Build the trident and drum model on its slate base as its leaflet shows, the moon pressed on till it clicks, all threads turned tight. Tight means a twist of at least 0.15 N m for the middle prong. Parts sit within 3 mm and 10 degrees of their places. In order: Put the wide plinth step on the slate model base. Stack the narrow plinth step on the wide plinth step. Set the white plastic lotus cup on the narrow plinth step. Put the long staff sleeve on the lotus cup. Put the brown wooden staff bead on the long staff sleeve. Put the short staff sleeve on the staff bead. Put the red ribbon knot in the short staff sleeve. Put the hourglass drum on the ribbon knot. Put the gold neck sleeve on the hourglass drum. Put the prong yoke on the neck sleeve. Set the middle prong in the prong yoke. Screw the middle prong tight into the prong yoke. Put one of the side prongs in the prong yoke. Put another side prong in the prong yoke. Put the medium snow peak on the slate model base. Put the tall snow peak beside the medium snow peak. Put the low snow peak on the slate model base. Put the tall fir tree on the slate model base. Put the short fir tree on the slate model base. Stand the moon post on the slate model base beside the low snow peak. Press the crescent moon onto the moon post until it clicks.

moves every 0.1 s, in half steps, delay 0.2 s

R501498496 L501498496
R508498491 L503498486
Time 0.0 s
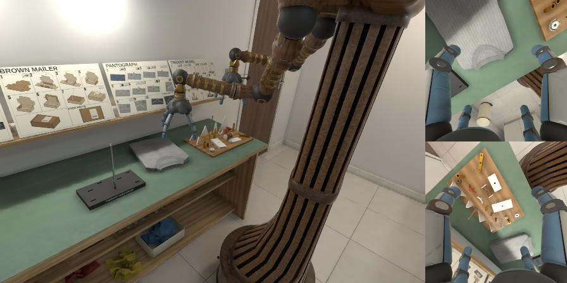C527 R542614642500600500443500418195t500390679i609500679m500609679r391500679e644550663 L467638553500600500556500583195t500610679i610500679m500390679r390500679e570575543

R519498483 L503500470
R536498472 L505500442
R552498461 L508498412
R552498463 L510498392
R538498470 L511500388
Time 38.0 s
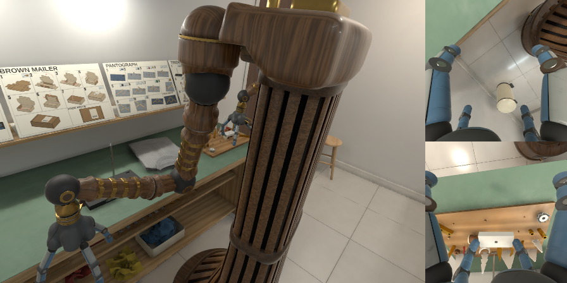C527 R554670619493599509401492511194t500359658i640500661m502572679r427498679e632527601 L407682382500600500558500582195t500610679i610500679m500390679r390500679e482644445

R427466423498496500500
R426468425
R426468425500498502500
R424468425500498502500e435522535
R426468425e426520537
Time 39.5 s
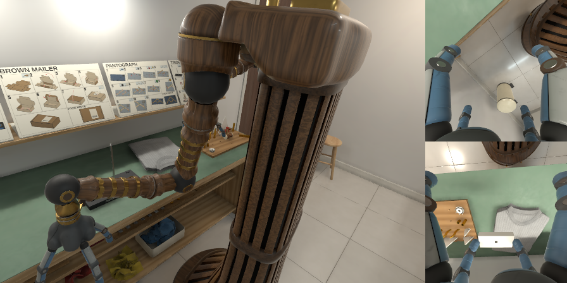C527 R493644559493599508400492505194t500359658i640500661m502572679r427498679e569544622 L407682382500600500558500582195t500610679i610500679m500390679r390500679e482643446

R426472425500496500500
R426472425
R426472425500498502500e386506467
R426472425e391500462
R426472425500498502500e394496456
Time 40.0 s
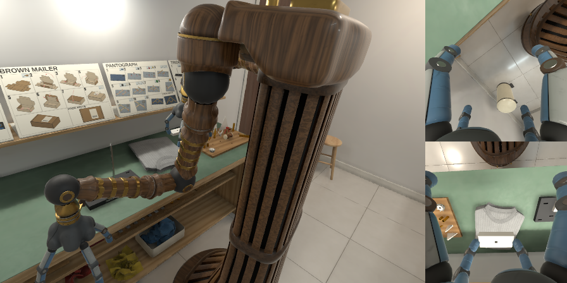C527 R472637539493599508400493503194t500359658i640500661m502572679r427498679e535548617 L407682382500600500558500582195t500610679i610500679m500390679r390500679e482643446

R426472425500496502500e398496449
R428472426e404496446
R428472426e411498443
R428474426500498502500e416494440
R426476427e420494436
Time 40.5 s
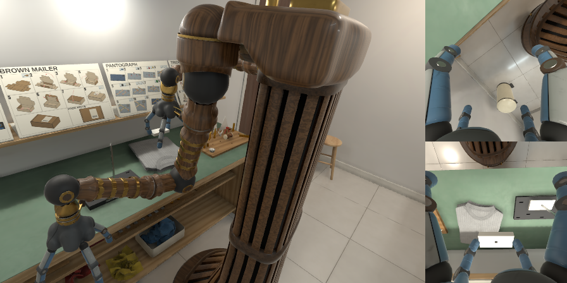C527 R451629519493599508400493502194t500359658i640500661m502572679r427498679e506547604 L407682381500600500558500582195t500610679i610500679m500390679r390500679e482643446

R426476427500496502500e425494433
R428478426e430496430
R428480426e435494431
R428486428500498502500e440496428
R431488430e445498425
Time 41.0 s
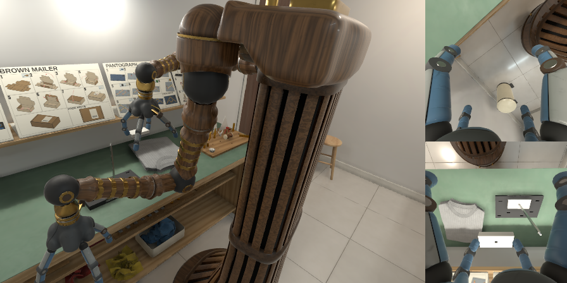C527 R431623498493599508400493500194t500359658i640500661m502572679r427498679e483545585 L407683381500600500558500582195t500610679i610500679m500390679r390500679e482643446

R440494440e455500433
R450504450499498504500e467504447 Le501504496
R466506465
R479506480
R490502490
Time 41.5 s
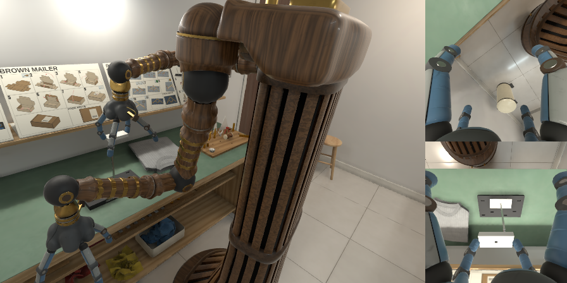C527 R413621480493599508400493498194t500359658i640500661m502572679r427498679e469544565 L407683381500600500558500582195t500610679i610500679m500390679r390500679e483642446

R497502495
hold
hold
hold
hold
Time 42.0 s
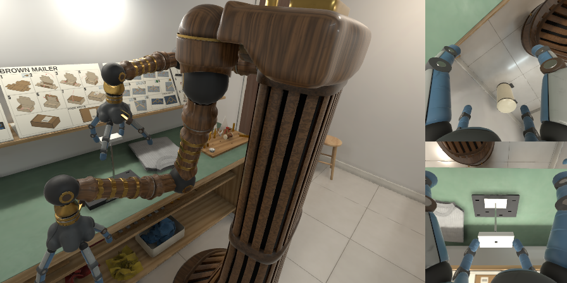C527 R409622477492599507400492498194t500359658i640500661m502572679r427498679e467545561 L407682381500600500558500582195t500610679i610500679m500390679r390500679e483643446

hold
R506498503
R508498503
R506498503
hold
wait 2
